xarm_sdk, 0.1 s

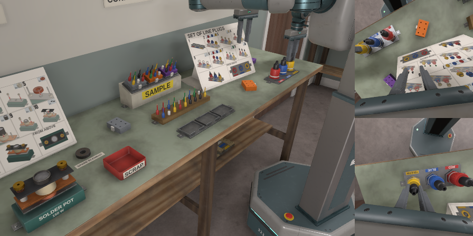R 414 -162 81, 0 0 -100, -2 100 0, 28. L 519 117 197, 0 0 -100, 0 100 0, 41. Base. Camera -701 1177 651, 75 -41 -52, -47 -88 0
right.set_servo_cartesian([413.6, -161.8, 81.4, 179.9, -0.1, -178.9])
right.set_gripper_position(185)
left.set_servo_cartesian([519.0, 117.4, 197.4, 180.0, 0.2, -179.8])
left.set_gripper_position(271)
base.move(0.0, 0.0, 0.0)

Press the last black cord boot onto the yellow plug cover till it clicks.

right.set_servo_cartesian([413.6, -161.5, 72.7, 179.9, -0.1, -178.9])
right.set_gripper_position(130)
left.set_servo_cartesian([519.1, 117.5, 197.2, 179.9, 0.2, -179.8])
base.move(-0.1, 0.1, 0.0)
